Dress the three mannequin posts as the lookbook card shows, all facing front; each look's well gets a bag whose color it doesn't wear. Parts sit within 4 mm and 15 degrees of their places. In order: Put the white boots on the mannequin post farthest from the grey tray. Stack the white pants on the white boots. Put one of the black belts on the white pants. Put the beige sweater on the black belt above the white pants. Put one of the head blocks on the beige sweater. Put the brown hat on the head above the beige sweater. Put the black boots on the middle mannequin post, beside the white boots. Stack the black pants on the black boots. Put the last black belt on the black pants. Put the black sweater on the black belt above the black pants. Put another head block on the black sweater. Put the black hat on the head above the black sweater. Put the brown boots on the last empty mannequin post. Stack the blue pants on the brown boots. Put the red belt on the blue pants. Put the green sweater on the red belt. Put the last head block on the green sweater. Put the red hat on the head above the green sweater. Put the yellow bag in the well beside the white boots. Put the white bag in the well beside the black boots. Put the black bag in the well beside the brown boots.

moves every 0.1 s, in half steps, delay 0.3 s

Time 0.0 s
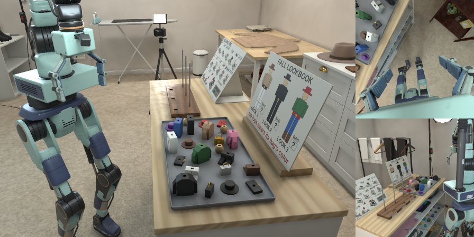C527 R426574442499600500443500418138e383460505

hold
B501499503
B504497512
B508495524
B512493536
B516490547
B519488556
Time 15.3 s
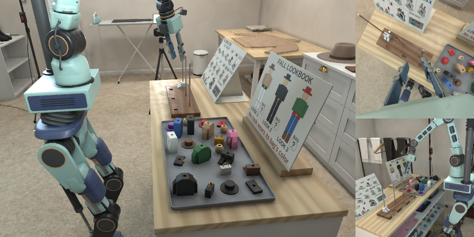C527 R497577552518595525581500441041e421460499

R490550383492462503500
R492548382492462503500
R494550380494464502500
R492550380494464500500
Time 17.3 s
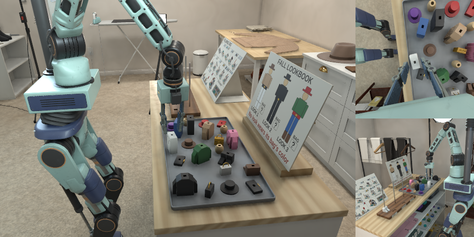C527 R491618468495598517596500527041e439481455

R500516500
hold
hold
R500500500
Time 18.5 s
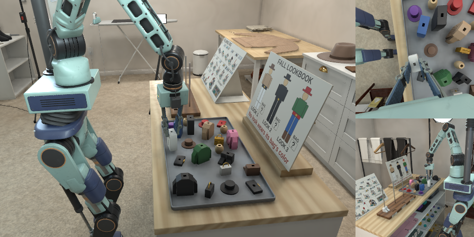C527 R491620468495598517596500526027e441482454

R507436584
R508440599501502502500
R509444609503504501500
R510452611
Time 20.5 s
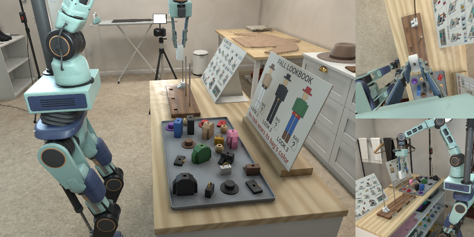C527 R501562574497599516599501515027e442469501

R511492621
R511494621502504499500
R509494615501504497500
R508496599
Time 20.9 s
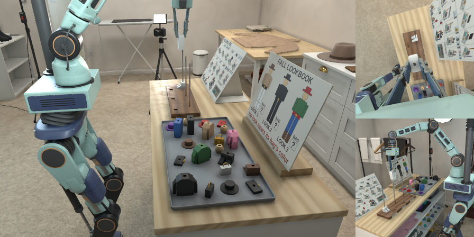C527 R503557600497599516599501513027e451476516

R506506574501502497500
R504520551
R505528528
R504528511
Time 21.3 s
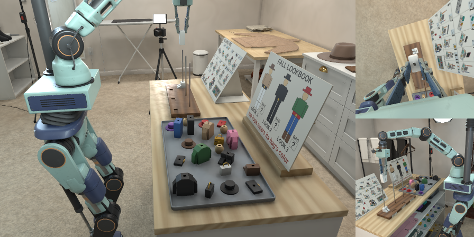C527 R504556623498599516599500511027e457490537

R501518502
hold
hold
R500500500
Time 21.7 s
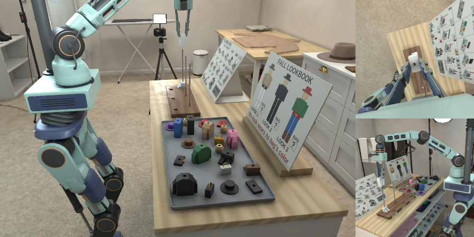C527 R505562628498599516599500510027e458496543

hold
R501502502501500502500
R499506503503502501500
R499510503503502501500
R500506500
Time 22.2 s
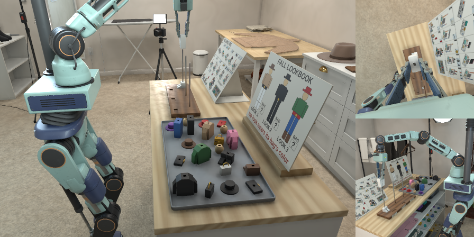C527 R505562628498599516599500510027e458496543

R501506502
R501508502
R500516500
R500524500
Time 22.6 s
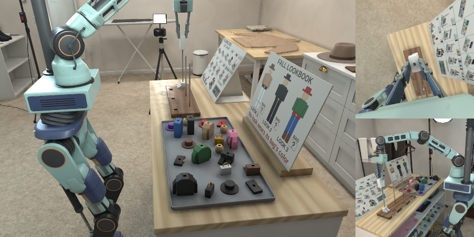C527 R505564629498598518600501509027e459496543

R499542503
R499558503
R499574503
R501586502
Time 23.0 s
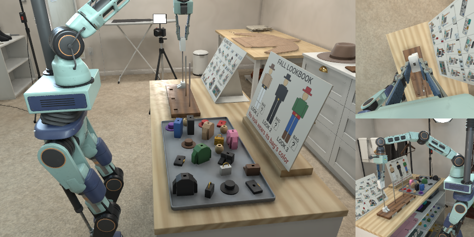C527 R505568629498598517600501509027e460497542

R501594502e522528503
R499596503e524534502
R499590503e520534508
R499584503500500500500
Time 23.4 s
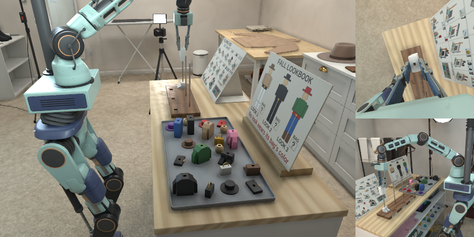C527 R505583629498598518600501509027e462500542

R499570503
R499554503
R499536503
R499522503
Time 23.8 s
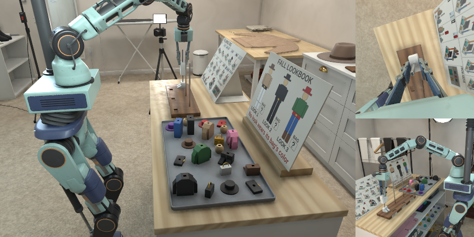C527 R505602629497598517600501510027e466507543

R501512502500500500513
hold
hold
R500500500
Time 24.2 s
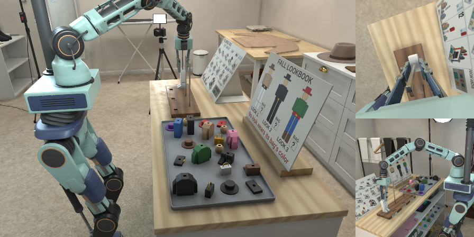C527 R505611628497598517600501509027e467511544

hold
hold
hold
hold
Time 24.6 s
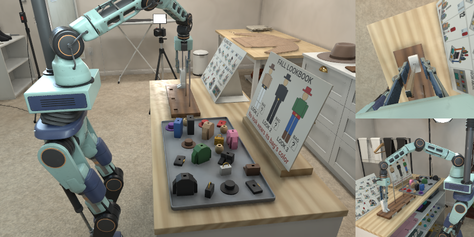C527 R505612629497598517600501509040e467511545

R501484496
R501464491500502500526
R501438477499508498500
R500420462497512499500
R498404444496518501500
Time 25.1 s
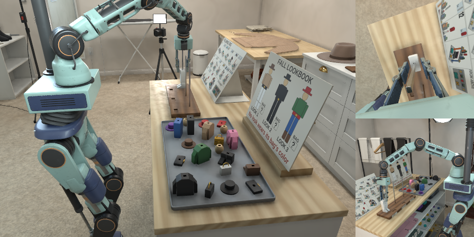C527 R505610628497598517600501509040e467510544

R497402429494522502500
R499402422494524502500
R497408423494524502500
R499428427494522502500
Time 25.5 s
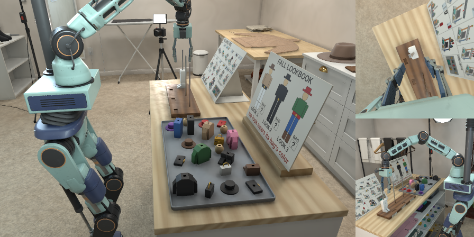C527 R505592619500599516600501498066e463497537

R499452427494522502500
R498478412494528502500
R497494391492534503500
R497502377493536504500
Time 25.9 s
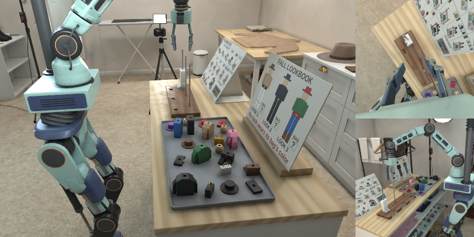C527 R504573600502599512598501479066e453480523

R498502374493538504500
R498504374493540504500
R495508377493538504500
R495524379493536504500
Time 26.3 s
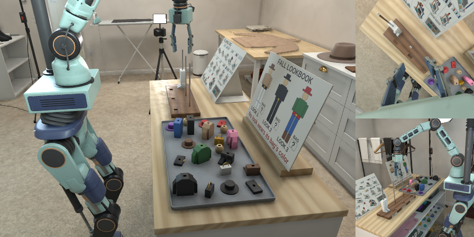C527 R504573575503600507588501453066e443470512

R498540387493534504500e490492470
R499552389494536506500
R498556387494536506500
R495558386494534506500
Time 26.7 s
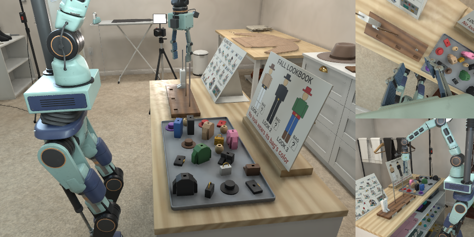C527 R502578549501600503572501431066e437466504

R496556387496534506500
R497558385496536506500
R496558387496534506500
R496558387496534506500
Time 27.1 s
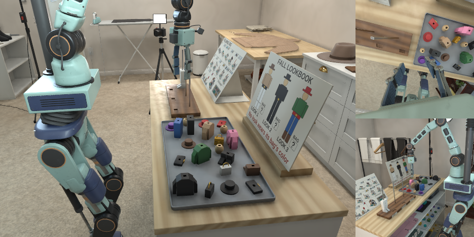C527 R502589527497600500554501416066e438466500

R498556387496534506500
R496556387496536506500
R496558387497536505500
R497556389497534505500
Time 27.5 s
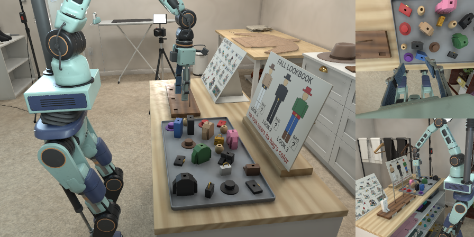C527 R501601503492600499530501405066e443469494

R498558387498534507500
R496560387498534507500
R497562391499534504500
R497560408499530504500
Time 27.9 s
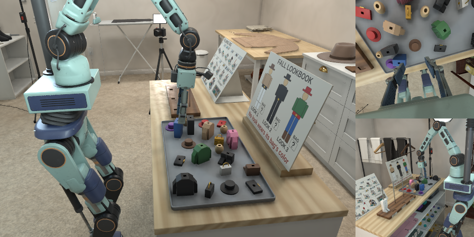C527 R500615475486599501500501400066e453478481

R497558421499524504500
R499548448498516501500
R499534473497508499500e511526475
R501518489e504514486
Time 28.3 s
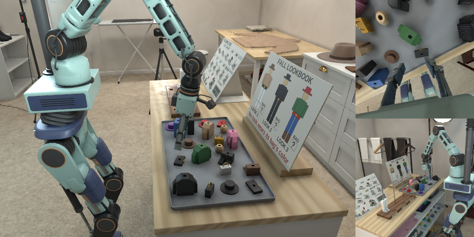C527 R499627456482598504479501402066e459487472

R501504497500500500500e501504497
hold
hold
hold
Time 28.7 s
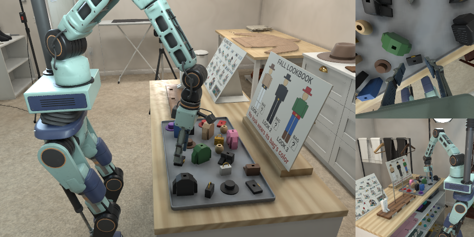C527 R499634450483598505474500404066e462493466

hold
R500512500
R500524500
R500526500
R502520499499500498478
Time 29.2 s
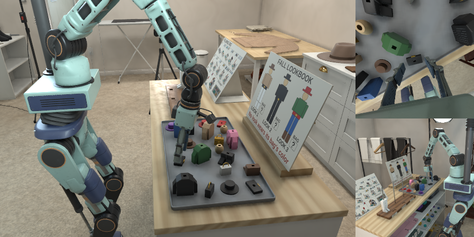C527 R499634450482598505474500404066e463494466

R502512499
hold
hold
hold
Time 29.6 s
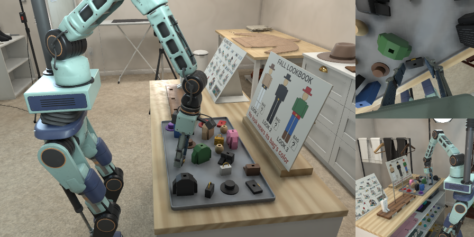C527 R499639450483598505474500404062e464497465

hold
R500496500
R500482500
R499466503
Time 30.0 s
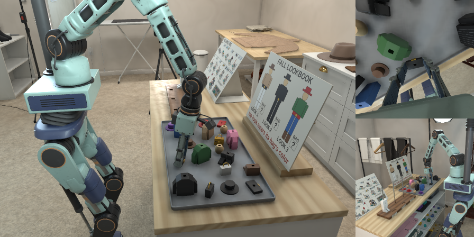C527 R499639450483598505474500404052e465497465

R500448506500498500500
R501436515501492502500
R501440540501476502500
R500448570501462502500
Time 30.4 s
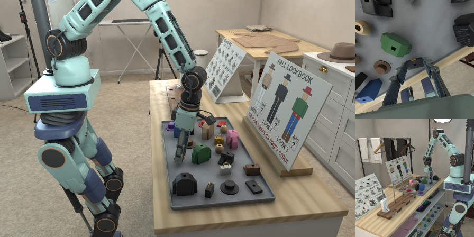C527 R499632451483599504474500403052e461492467

R501448592498450501500
R502442607500440500500
R502440613501436502500
R501442611501436502500
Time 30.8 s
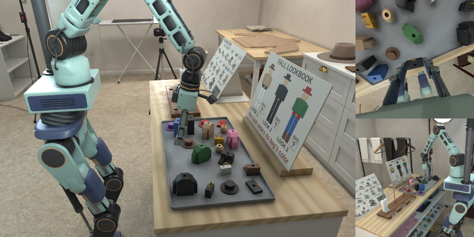C527 R499619464483598500500500400052e456482476

R502442613501436502500
R501442611501438502500
R504440613501436502500
R504440613502436499500
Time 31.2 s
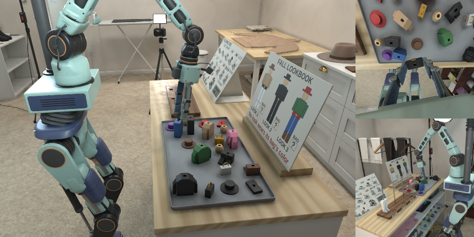C527 R500608485484598492542499409052e451476486

R503442611502438499500
R503440615503438501500
R503442615501438502500
R504442613500438500500e495498523
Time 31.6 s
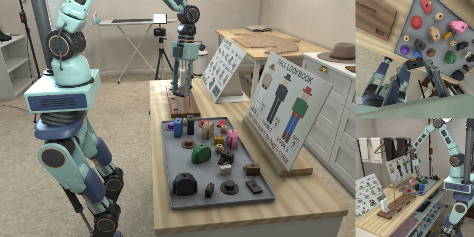C527 R501593513491598485583499444052e443469497

R504442613500436500500
R503444611500436500500
R503450615503436501500
R501462611503438501500
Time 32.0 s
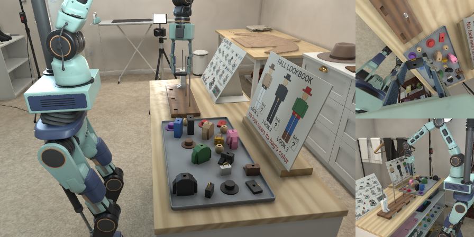C527 R501582534497598482598500482052e442468502

R505476616502434499500
R505490621500432500500
R502496626500432500500
R503496628502430499500
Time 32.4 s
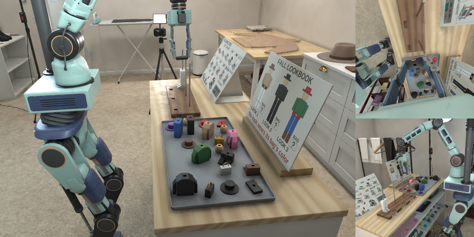C527 R502572559505598483595501531052e444470509

R502496626504430499500
R502496626502428499500
R505496627501428497500
R505496627502430499500
